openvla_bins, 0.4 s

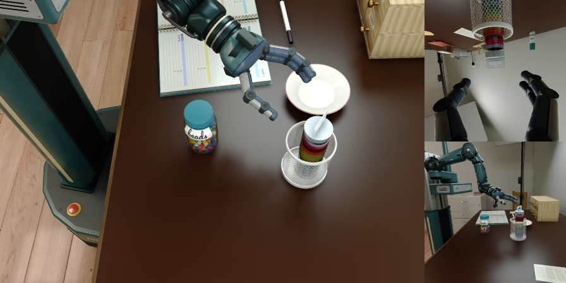R 121 -77 650, 74 67 -7, 65 -68 32, 80, tips 0 -47 122, 10 47 123, -10 47 123. Camera 724, -6 -50 -86

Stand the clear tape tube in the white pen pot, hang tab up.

126 125 124 128 128 128 194 128 128 128 128 128 128 128 128 128
